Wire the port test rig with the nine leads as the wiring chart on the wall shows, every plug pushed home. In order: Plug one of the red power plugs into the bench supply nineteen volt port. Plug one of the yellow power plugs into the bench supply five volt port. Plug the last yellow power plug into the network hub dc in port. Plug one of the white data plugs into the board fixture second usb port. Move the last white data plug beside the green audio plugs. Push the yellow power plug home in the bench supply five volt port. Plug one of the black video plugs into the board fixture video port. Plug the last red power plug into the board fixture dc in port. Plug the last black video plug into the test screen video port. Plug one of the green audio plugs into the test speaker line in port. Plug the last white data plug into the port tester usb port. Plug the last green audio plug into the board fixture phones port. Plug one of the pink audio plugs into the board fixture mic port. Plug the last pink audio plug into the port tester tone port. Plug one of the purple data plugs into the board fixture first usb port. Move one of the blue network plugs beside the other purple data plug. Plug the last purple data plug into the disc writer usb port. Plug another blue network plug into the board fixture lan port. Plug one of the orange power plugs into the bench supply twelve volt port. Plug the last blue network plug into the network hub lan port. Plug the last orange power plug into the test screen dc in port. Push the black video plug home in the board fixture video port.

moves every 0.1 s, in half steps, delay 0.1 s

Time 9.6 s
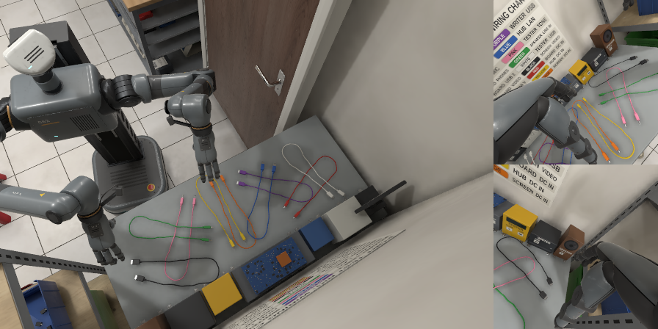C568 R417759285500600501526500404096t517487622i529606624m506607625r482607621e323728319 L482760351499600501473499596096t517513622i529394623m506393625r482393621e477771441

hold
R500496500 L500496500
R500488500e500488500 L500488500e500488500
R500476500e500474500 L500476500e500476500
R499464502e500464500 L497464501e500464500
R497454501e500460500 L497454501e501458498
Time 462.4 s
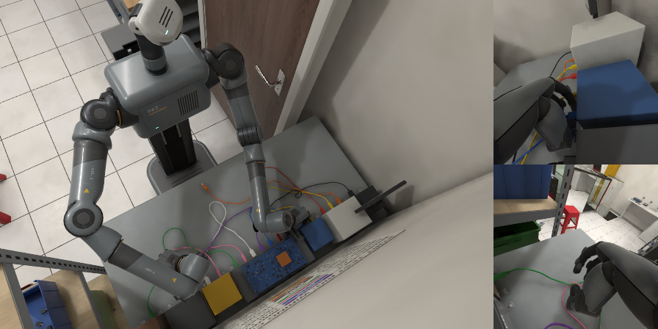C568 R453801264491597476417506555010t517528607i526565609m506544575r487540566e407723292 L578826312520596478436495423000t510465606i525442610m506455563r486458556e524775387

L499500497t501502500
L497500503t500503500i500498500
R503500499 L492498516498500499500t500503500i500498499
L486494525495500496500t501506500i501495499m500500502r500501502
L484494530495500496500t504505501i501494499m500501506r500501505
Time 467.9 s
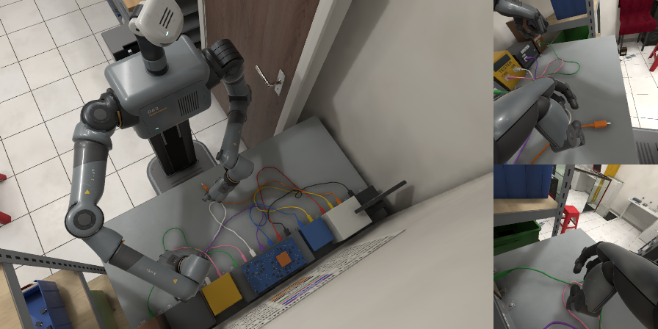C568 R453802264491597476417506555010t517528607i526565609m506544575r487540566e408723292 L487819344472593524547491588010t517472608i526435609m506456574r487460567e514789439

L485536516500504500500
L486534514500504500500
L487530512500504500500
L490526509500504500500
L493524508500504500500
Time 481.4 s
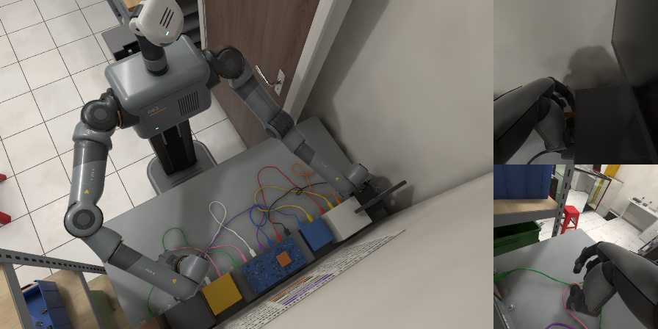C568 R453802264491597476417506555010t517528607i526565609m506544575r487540566e407723292 L646826351510592463442475423000t507463605i525442610m506455563r486457557e548760391

L486498525496512499500t501506500i500495499m500501502r500501501
R504498501 L485498533494518498500t505507501i500494498m500500506r500501505
L486498535493518497500t507505502i500496499m500500507
L491498522494512498500t507502502i500499500m500500506r500501505
Lt505500501m500500505r500501505
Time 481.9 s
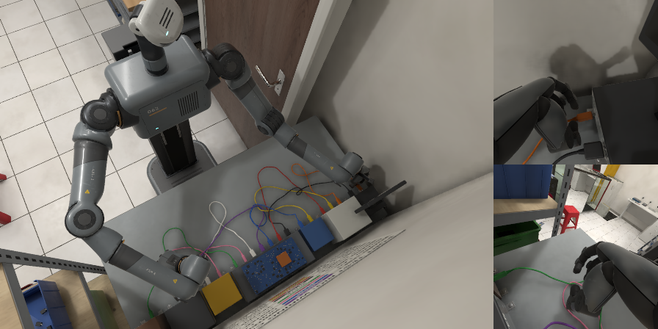C568 R453802264491597476417506555010t517528607i526565609m506544575r487540566e408723292 L642826358507590458432473432008t513471607i526436609m506455569r487458561e542772400

L499500497m500501505r500501504
R498502499 Lr500501504
R496500500 L500502496502498501500t501500500r500501502
L495508496507490505500
L491512496512482509500
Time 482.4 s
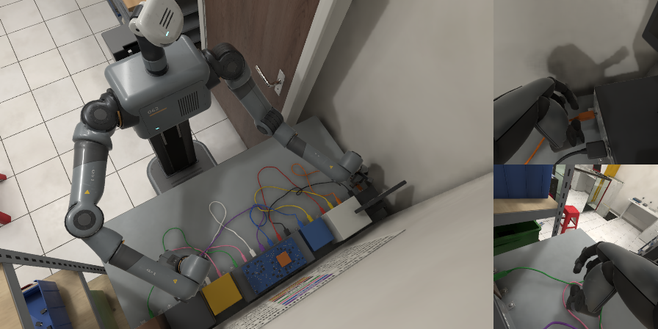C568 R453802264491597476417506555010t517528607i526565609m506544575r487540566e408723292 L642827358506591459433473431007t517470607i525437609m506457574r487460567e541773401

L493508497510486506500
hold
hold
hold
hold
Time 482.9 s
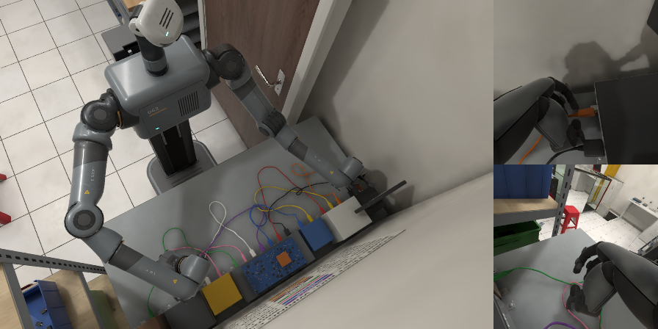C568 R453802264491597476417506555010t517528607i526565609m506544575r487540566e408723292 L641828357506593464439475425007t517470607i525437609m506457574r487460567e543769397

Li500501500
Lt500496500i499505500
hold
L499500502i499505500
Lt500498500i499505500
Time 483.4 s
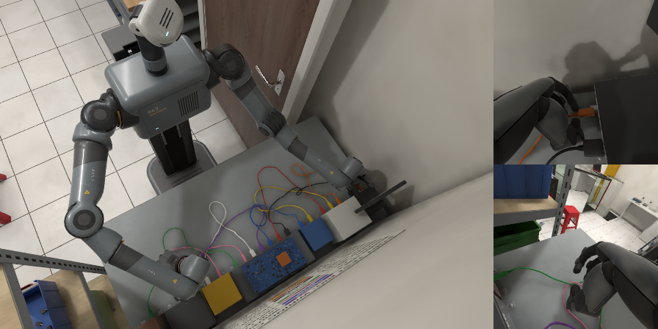C568 R453802264491597476417506555010t517528607i526565609m506544575r487540566e408723292 L641828357506593464439475425003t517468607i525440609m506457574r487460567e543769397

Lt500498500i500505500
Lt500497500i500505500
Lt500497500i500505499
R500500500 Lt500500499i500501499
Lt501492496i499509495m500500499r500500498
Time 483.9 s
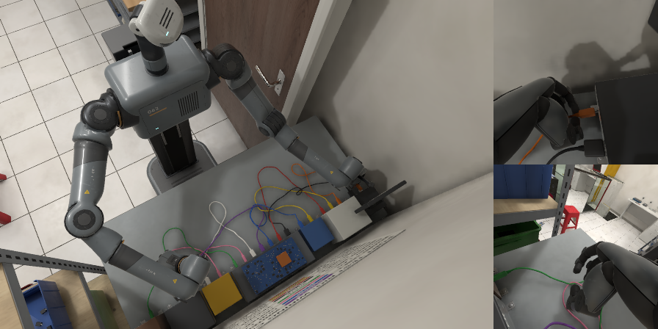C568 R453802264491597476417506555010t517528607i526565609m506544575r487540566e408723292 L641828358506593464439475425000t517465608i524447610m506457574r487460567e543769397

Lt503484492i499515490m500500497r500500497
Lt503480490i498518487
Lm500500497r500500497
Lm500500497r500500497
Lm500500497
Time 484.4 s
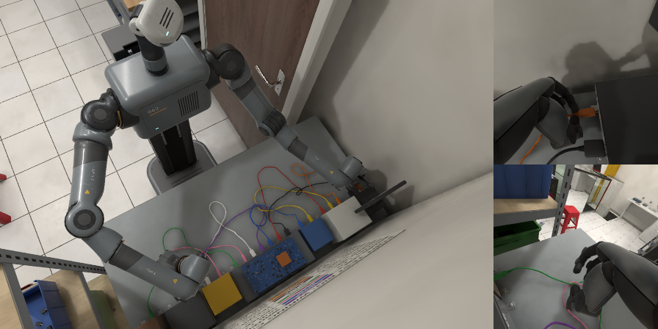C568 R453802264491597476417506555010t517528607i526565609m506544575r487540566e408723292 L641828358506593464439475425000t517463607i524448608m506456571r487460563e543769397

Lm500500497r500500497
Lm500500497
Lm500500497r500500497
L502498501
L504494500m500500497r500499498
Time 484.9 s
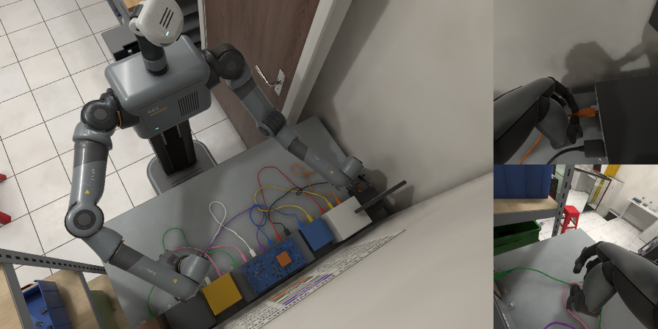C568 R453802264491597476417506555010t517528607i526565609m506544575r487540566e408723292 L641828358506593464439475425000t517463607i524448608m506456567r487460559e543769397

L505494498
L505496493
L504498489m500499499r500499499
L505498487
L503498480r500499499
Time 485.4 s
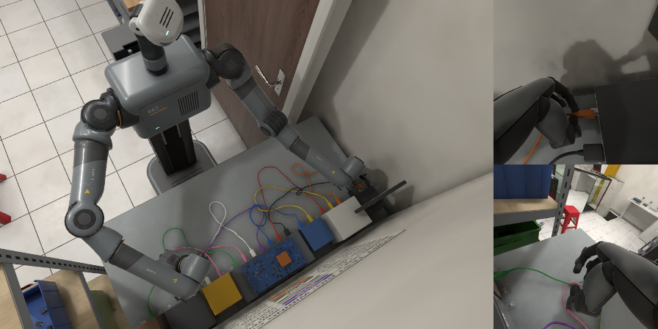C568 R454801264491597476417506555010t517528607i526565609m506544575r487540566e408723292 L642827358506593464440475424000t516461606i524448608m506456563r487458557e544768397

R499502497 L503498475
R497502497 L506496474
L506496472
L504496472
R500504494 L504494474498504499500
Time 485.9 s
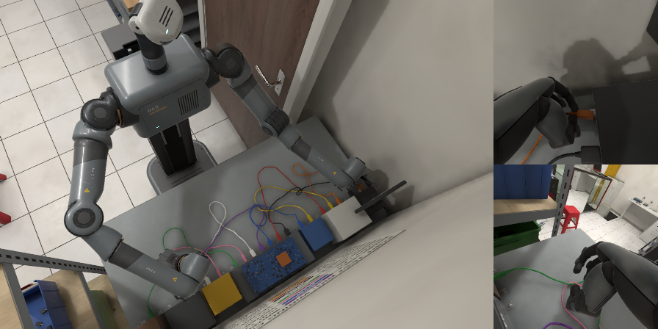C568 R453801265491597476416506555010t517528607i526565609m506544575r487540566e408723292 L643828357506593465441475423000t515460605i524448608m506455563r486457556e546765395

L500496478
L497496486
L495496490
L498498489
hold
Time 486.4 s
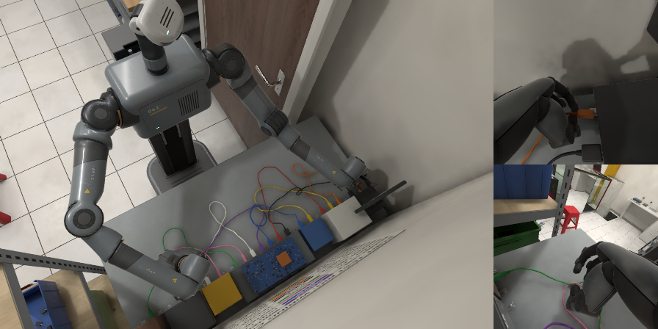C568 R453801264491597476417506555010t517528607i526565609m506544575r487540566e407723292 L642828357506593464440474424000t515460605i524447608m506455563r486457556e545767396

R501502498 L501496487
R503502499 L500496489
L498496489
R503502497 L495496490
L496496488
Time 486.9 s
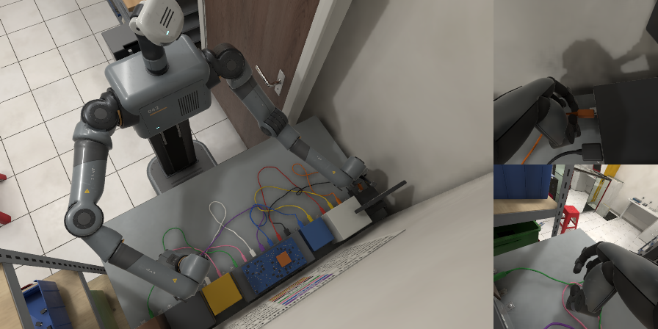C568 R453802264491597476417506555010t517528607i526565609m506544575r487540566e407723292 L642828357505593464440474424000t515460605i524448608m506455563r486457556e545768396

R499500497 L498496482
L500494478
L502494473
L504494472
L505494470
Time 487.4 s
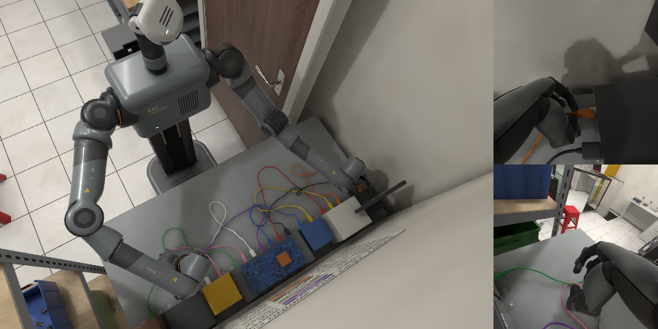C568 R453801265491597476417506555010t517528607i526565609m506544575r487540566e408723292 L642827357505593464441474424000t516460605i524447608m506455563r486457556e545767396

R498504495 L503496469
L503494469
L502494467
hold
R498506493
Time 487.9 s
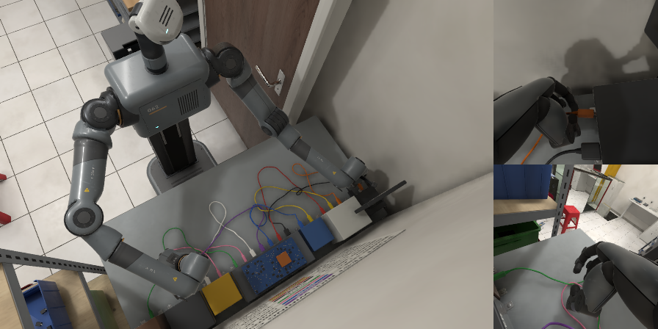C568 R453801265491597476416506555010t517528607i526565609m506544575r487540566e408723292 L642827357506593464441474423000t516459605i524447608m506455563r486457556e545766395

L502496467
L500494466
L499494463
hold
L499492470
